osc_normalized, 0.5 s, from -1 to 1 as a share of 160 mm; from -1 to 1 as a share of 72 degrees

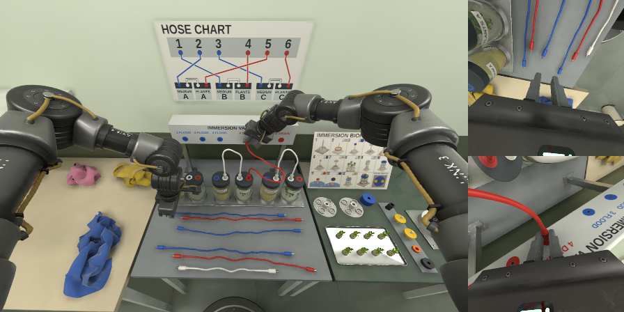R 728 -60 283, 40 42 -82, 2 88 47, 12. L 443 227 179, 0 17 -98, -100 2 0, 21. Base. Head 0 45. Camera 131 0 781, 71 0 -70, 0 -100 0

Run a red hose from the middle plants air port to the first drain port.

[0.003, -0.003, -0.007, 0.000, -0.007, -0.011, 0.50, 0.000, 0.000, 0.000, 0.000, 0.000, 0.000, 0.62, -0.004, 0.000, 0.000, 0.000, 0.000]
